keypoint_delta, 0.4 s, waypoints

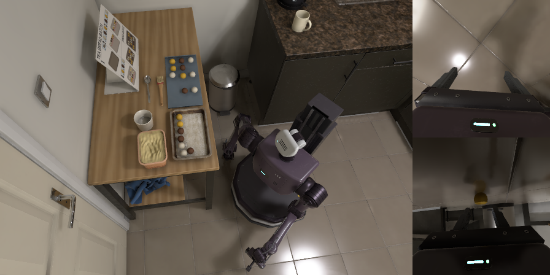R 210 1969 1070, 13 48 87, -99 0 15, 50. L 310 1863 168, 1 100 0, -68 0 73, 110. Base. Camera 2014, 1 87 49, 100 -1 0

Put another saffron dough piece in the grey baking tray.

R500535506500500499500500499 L500500500 B500500500
